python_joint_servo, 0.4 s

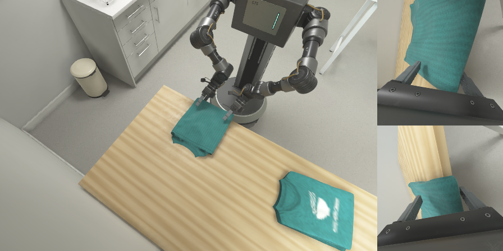R joints 85 -4 -132 90 -71 -56 111, 609 -106 792, 79 -17 -59, -60 0 -80, 92. L joints 85 16 -137 101 -1 -58 -132, 607 85 792, 78 -23 -58, -60 -1 -80, 92. Torso joints 715. Base. Camera 1270 249 1937, -38 -26 -89, -54 84 -1
right.servo_j([1.477, -0.063, -2.308, 1.563, -1.232, -0.972, 1.932])
right.gripper.move(0.092)
left.servo_j([1.478, 0.276, -2.396, 1.761, -0.021, -1.015, -2.298])
left.gripper.move(0.092)
torso.move(0.715)
base.move(0.000, 0.000, 0.000)

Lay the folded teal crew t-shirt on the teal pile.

right.servo_j([1.487, -0.050, -2.282, 1.592, -1.274, -0.989, 1.954])
right.gripper.move(0.087)
left.servo_j([1.460, 0.318, -2.333, 1.789, -0.020, -1.037, -2.372])
left.gripper.move(0.084)
torso.move(0.716)
